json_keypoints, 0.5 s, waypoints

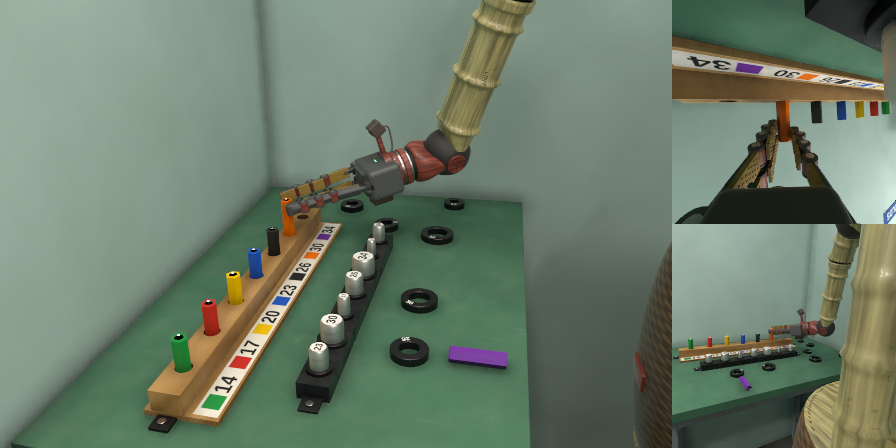R 737 -116 890, 85 48 -22, -49 87 1, 20. Camera 419 789 1268, 24 -88 -40, -97 -25 -3
{"arm": {"points": [635.7, -174.0, 917.2, 747.3, -133.8, 890.1, 727.6, -98.8, 890.6]}}

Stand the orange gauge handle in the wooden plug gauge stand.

{"arm": {"points": [635.7, -173.4, 895.6, 745.9, -130.7, 868.6, 729.2, -100.9, 869.1]}}
